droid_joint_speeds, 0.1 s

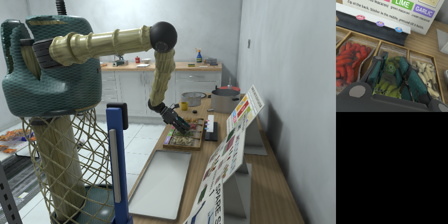R joints 100 14 36 119 28 77 145, 679 -60 55, 75 -15 -65, -20 -98 0, 31. Torso joints 772. Camera 610 -1231 599, -2 94 -35, 100 1 -4

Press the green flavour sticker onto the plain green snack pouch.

[0.00, 0.00, 0.00, 0.00, 0.00, 0.00, 0.00, 0.72, 0.000]
